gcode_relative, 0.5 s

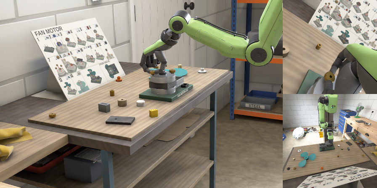R 558 -256 101, 0 0 -100, 95 -33 0, 7, tips 19 31 107, 18 63 109, 6 44 70, -10 42 62. Base. Camera 186 1241 491, 26 -92 -29, -96 -26 -4

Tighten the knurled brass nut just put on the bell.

G91 G1 X0.0 Y0.0 Z0.0 A0.0 B0.0 C0.0 S11.7
M100 (thumb) -9.8 -7.0 1.1
M100 (index) 7.2 8.5 1.9
